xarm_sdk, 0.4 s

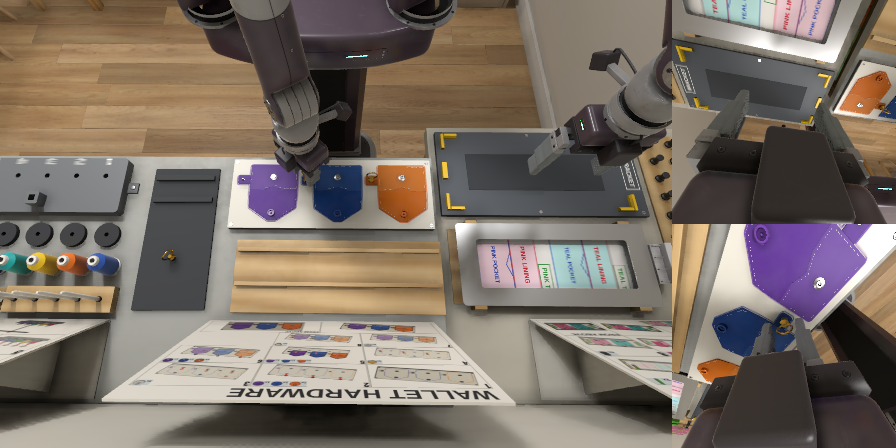R 332 -26 52, 0 0 -100, -71 -71 0, 32. L 378 412 177, 0 0 -100, 0 -100 0, 94. Base. Camera 654 41 682, -32 -1 -95, -1 100 0
right.set_servo_cartesian([331.7, -25.8, 52.2, -179.9, 0.1, -45.1])
right.set_gripper_position(288)
left.set_servo_cartesian([378.2, 412.0, 177.1, 179.9, 0.1, 0.0])
left.set_gripper_position(850)
base.move(0.0, 0.0, 0.0)

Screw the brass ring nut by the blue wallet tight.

right.set_servo_cartesian([331.9, -26.0, 52.1, -179.9, 0.1, 6.0])
left.set_servo_cartesian([378.3, 412.0, 177.1, 179.9, 0.1, 0.0])
base.move(0.1, 0.2, 0.0)
